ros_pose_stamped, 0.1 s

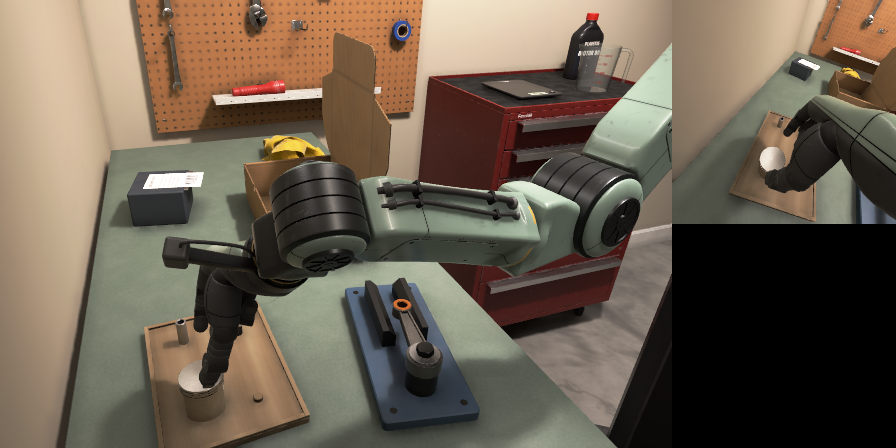R 808 45 104, 35 2 -94, 7 -100 0, 46, tips 20 11 149, 20 101 150, 8 53 90, -13 48 80. Base. Camera 778 496 490, -23 -85 -47, -97 25 1
pose: {position: {x: 0.8081, y: 0.0448, z: 0.1038}, orientation: {x: -0.984, y: -0.034, z: -0.176, w: 0.006}}
gripper: {position: 0.0462}
thumb: {thumb_x: 0.0197, thumb_y: 0.0114, thumb_z: 0.1486}
index: {index_x: 0.0196, index_y: 0.1007, index_z: 0.1501}
middle: {middle_x: 0.0081, middle_y: 0.0527, middle_z: 0.0899}
ring: {ring_x: -0.0134, ring_y: 0.0484, ring_z: 0.0801}
base: {forward: 0.0000, left: 0.0000, turn_left: 0.000}

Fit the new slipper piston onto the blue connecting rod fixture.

pose: {position: {x: 0.8118, y: 0.0453, z: 0.0757}, orientation: {x: -0.984, y: -0.035, z: -0.176, w: 0.005}}
gripper: {position: 0.0461}
thumb: {thumb_x: 0.0196, thumb_y: 0.0116, thumb_z: 0.1487}
index: {index_x: 0.0197, index_y: 0.1009, index_z: 0.1501}
middle: {middle_x: 0.0081, middle_y: 0.0527, middle_z: 0.0902}
ring: {ring_x: -0.0142, ring_y: 0.0484, ring_z: 0.0796}
base: {forward: -0.0002, left: 0.0000, turn_left: 0.000}
